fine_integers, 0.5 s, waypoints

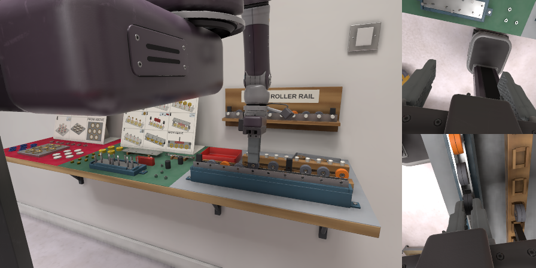R 430 -196 96, -13 0 -99, 99 0 -13, 12. L 331 253 310, 0 0 -100, 0 -100 0, 94. Base. Camera -197 -317 326, 88 40 -24, 41 -91 -4
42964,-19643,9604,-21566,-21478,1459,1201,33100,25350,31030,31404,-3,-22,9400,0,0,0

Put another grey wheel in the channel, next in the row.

42498,-19639,7991,-22247,-22139,22,2,33131,25338,31028,31412,-4,-6,9400,2,11,3
